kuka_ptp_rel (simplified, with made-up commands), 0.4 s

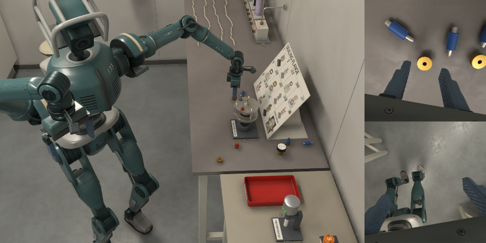R joints -17 139 42 91 -42 101 -148, 387 -279 543, 0 0 -100, 0 -100 0, 110. L joints 86 91 -130 62 -65 52 -3, 238 703 50, 0 0 -100, 57 -82 0, 44. Torso joints 432. Base. Camera 1142 -597 1337, -51 51 -69, 73 69 -3

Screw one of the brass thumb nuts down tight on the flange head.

R: PTP_REL {A1 0.16, A2 0.08, A3 0.08, A4 -0.35, A5 0.12, A6 0.37, A7 -0.12}
L: PTP_REL {A1 -9.32, A2 -4.58, A3 0.64, A4 -4.10, A5 9.90, A6 -4.99, A7 -4.66}
SET_torso({t1 -2.5})
